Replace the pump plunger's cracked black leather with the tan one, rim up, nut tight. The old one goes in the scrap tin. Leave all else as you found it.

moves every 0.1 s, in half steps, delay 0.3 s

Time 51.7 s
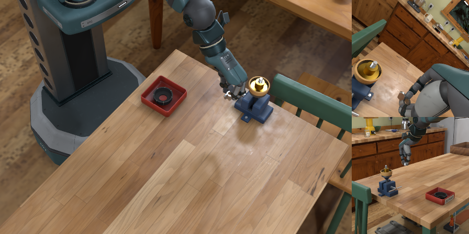C556 R537754446501600500568499426005t515534623i516562624m506545563e456683529

R551522532500490500500
R526522517
hold
R502502502
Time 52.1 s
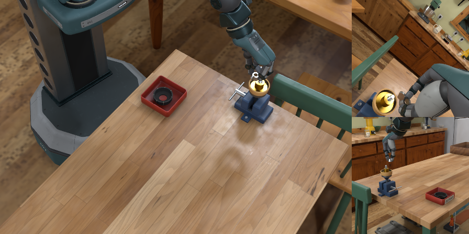C556 R555747457500600500576500435005t515534623i516562624m506545563e463687530

hold
hold
R500504500
R498508500
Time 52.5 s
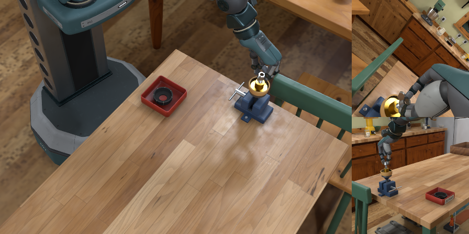C556 R558750459500600500577500436005t515534623i516562624m506545563e465688530

R500510500
R500510500
R500510500
R500510500
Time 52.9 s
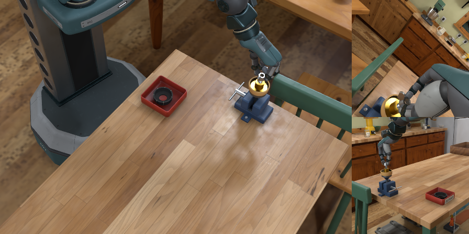C556 R558751459500600500577500436005t515534623i516562624m506545563e465688530

R498508500
Rt502507498
R500502500
hold
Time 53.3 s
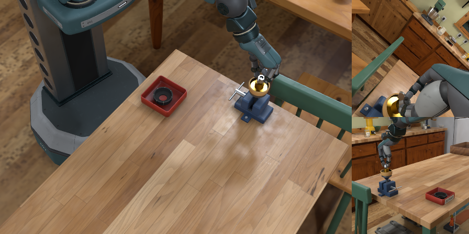C556 R558753459500600500577500436005t515533623i516562624m506545563e466689530

hold
Rt500503499i500497499
Rt500499500i500501500
Rt500497500i500503500
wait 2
Rt500496500i500502500m500500502
R494492497t500487501i500511501m500499506
R487484493m500498507
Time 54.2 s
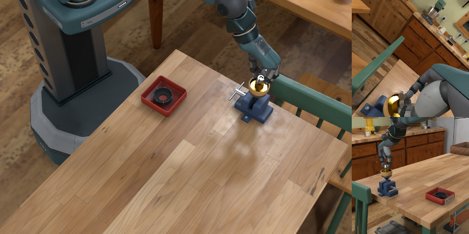C556 R558753459500600500577500436008t516531623i516564624m506545563e466689530

R475484491500502500500i499508501m500499507
R466492494500504500500t499496500i499504500m500500505
R457496509500504500500t500498500m500501504
R451500529
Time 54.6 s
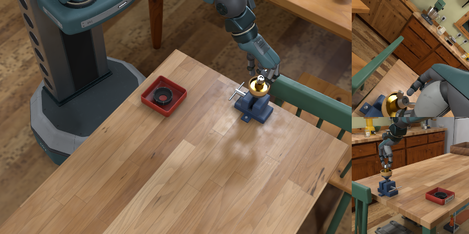C556 R557752458500600500577500436022t516521624i516573625m506544568e465688530

R469500549500496500500t500499500m500500501
R499500564500492500500
R537500548500490500500i501495500
R567500515500490502500i502495500
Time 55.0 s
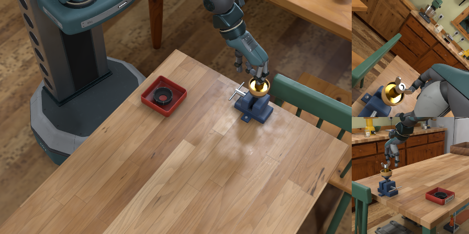C556 R549751460500600500576500434030t515517624i515580625m506544574e458682534

R563504473502496502500i502497500
R537506440502504500500i501501500
R489502436500510498500i500503501
R446500456500512498500i499504501
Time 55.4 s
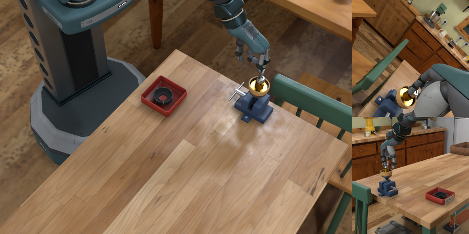C556 R554750469500600500580500439027t515517624i515574625m506544574e460682536

R432498499i499504500
R439500540500500500500i499502500
R477500562500494500500i499499500
R523500563500488500500
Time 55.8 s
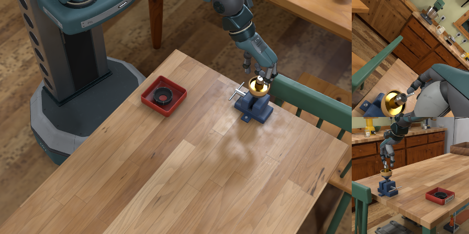C556 R556751459500600500577500436028t515517624i516575626m506544574e462686531

R559502530500488502500i500495500
R573502490i501495499
R549502453502502500500
R509502431500508500500i501502500
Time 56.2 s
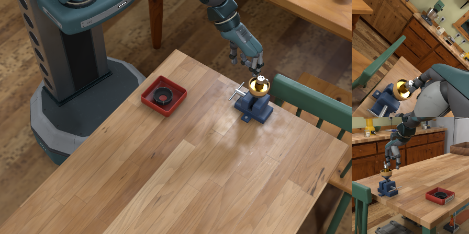C556 R549751468501600500578499437031t515516624i514580626m506544574e456680537

R464500446500510500500
R434500479500510498500i500504501
R435498523i499503500
R458500558500496500500
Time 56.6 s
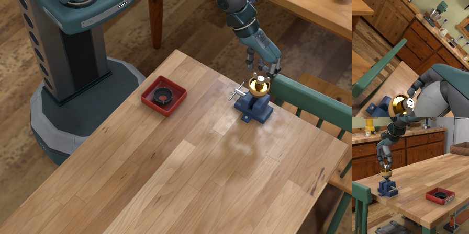C556 R558751461500600500578500438027t515516624i516573625m506544574e465687531

R503502565500490502500
R547500549500488502500i500495500
R567500509i501495500
R566504467
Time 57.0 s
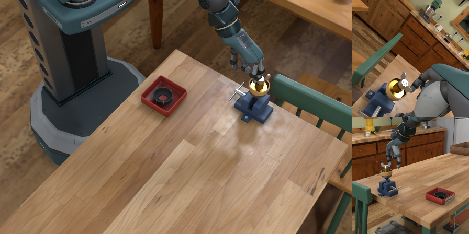C556 R548752462501600500575499434031t515516624i515581625m506544574e457680536

R529504439500506500500i501501500
R483502434500510500500i501503501
R447498464500510498500i500503501
R429500504500508498500i499503500
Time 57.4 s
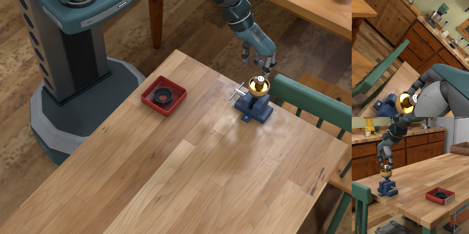C556 R556751468500600500579500439027t515516624i515574625m506544574e463685534

R447500543500500500500i499501500
R481500566500492500500
R528500555500488500500i500496500
R563500529500488502500i501495499
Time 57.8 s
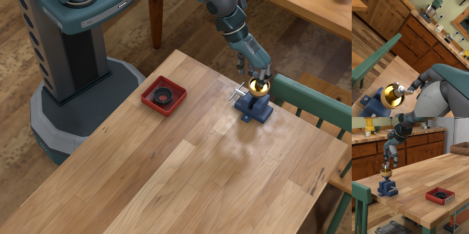C556 R550752459500600500575500434030t515516624i516580626m506544574e460683533

R566502487502494502500i501496499
R546504449502504500500i501500500
R508502441500508498500
R479502455500508500500i500504501
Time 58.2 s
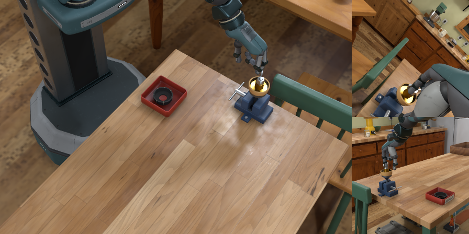C556 R553752469500600499579500439028t515516624i515576625m506544574e459681536

R466500478500506500500i499504500
R467500492i499504500
R472500503i499502500
R475500509500502500500i499500500
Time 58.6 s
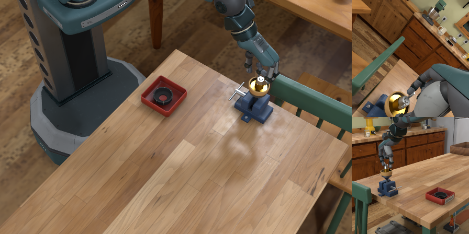C556 R556752460500600500577501436028t515516624i516574625m506544574e464687531

R483502506i499498500
Ri499495500
R496502500500500500500
Ri500493500
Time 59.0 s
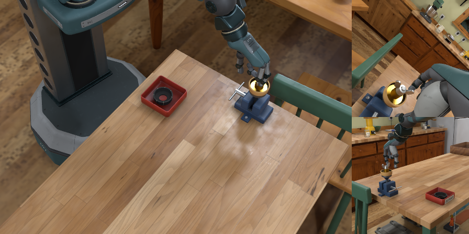C556 R551752460500600500576500435031t515516624i515582625m506544574e460684532

Ri500493500
hold
R498500502i500493499
R495500506
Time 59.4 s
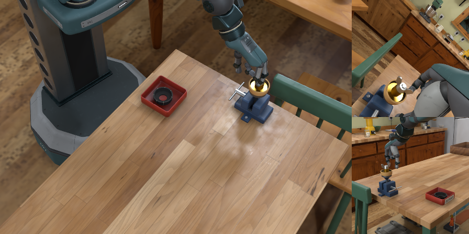C556 R550753460500600500576500435031t515516624i515581626m506544574e460683533

R495500508
R493500509i501494499
R495500512500498500500
R497498514i502492500
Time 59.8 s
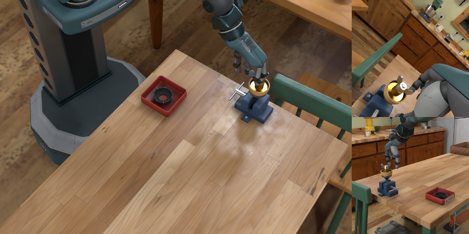C556 R550753460500600500576500435030t515516624i514578625m506544574e459683533

R498498516i502491500
R500500518i502489500
R502500518500498502500
R504500521500496502500i503486499
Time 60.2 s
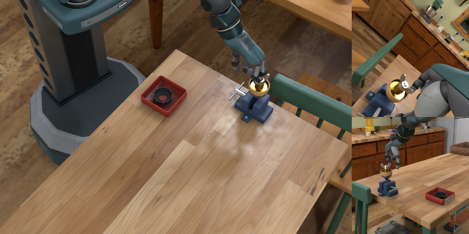C556 R549753461500600500576500435031t515516624i514581625m506544574e458682534

R504500523i504485499
R506500523500496500500i504484498
R509500525i505483498
R513500528i505482498
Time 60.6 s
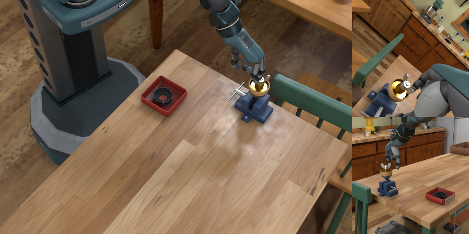C556 R548753463500600500576500435032t515516624i513582626m506544574e458681535

R515500532500494502500i505481498
R517500534i506480497
R502498504500500500500i506479497 B500500500
R502498504498498502500i506478497
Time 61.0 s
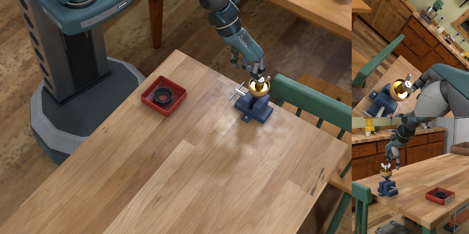C556 R548753464501600500576499435032t515516624i513583625m506544574e457681536

Ri504480497
hold
hold
R504500517
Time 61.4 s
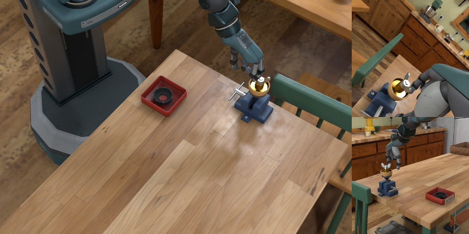C556 R548753463501600500576499435029t515516624i516577625m506544574e457681535

Rt500496500i503487498
R501494508500498502500t500488500i503497501
R498486496t500496500i503491500
R494466495502506498500t500488500i502504502
R490446503507514495500i501510501
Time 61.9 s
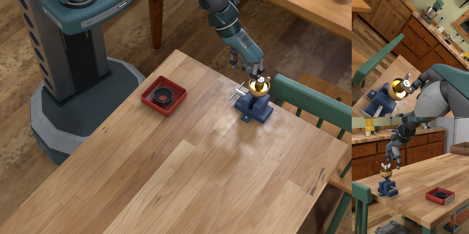C556 R548753463500600499577499436029t515516624i516577625m506544574e457681535

R485446512511520489500t500492500i500515500
R482466514511524487500i497512499
R478478514512528485500i497508499
R476482516514528483500
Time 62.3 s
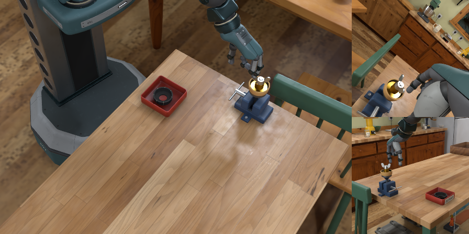C556 R546746462502600501574500432044t515503625i518581627m506544574e456680536

R476482520512528481500i499502499
R478482520512526481500
R476480522510526481500
R474480521510526479500
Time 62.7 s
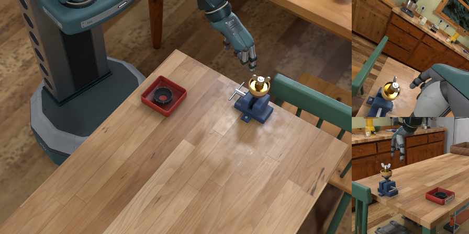C556 R543741465512599508561499421053t515500624i516593626m506544574e450676540

R474480521508524479500
R474480521508524477500
R476482518508520479500
R480486516506516485500
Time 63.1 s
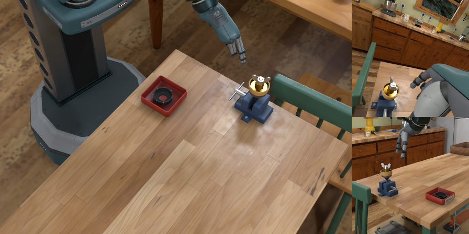C556 R538736470529595512544498410054t515500624i515594625m506544574e442672547

R489492509503508490500
R496498504
hold
hold
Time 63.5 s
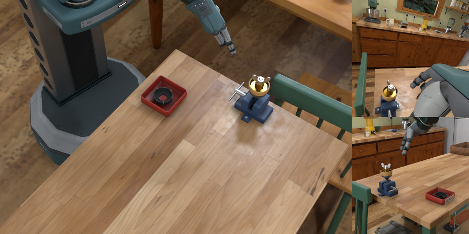C556 R533732474547588511527498404054t515500624i515594625m506544574e435669554

hold
hold
hold
hold
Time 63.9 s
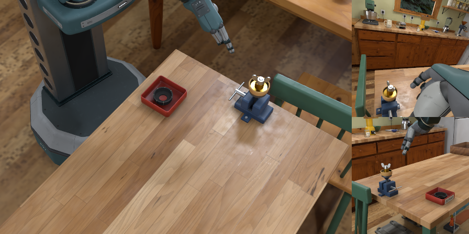C556 R533732475548587511526498403054t515500624i515594625m506544574e434669554

hold
hold
hold
hold
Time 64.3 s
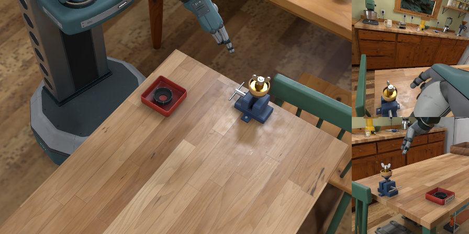C556 R533732475548587511526498403054t515500624i515594625m506544574e434669554

hold
hold
hold
hold
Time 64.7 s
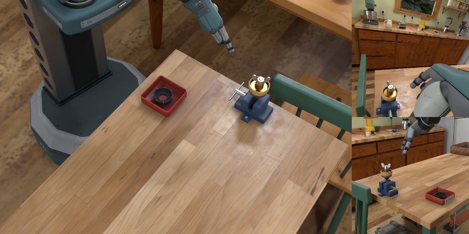C556 R533732475548587511526498403054t515500624i515594625m506544574e434669554

done
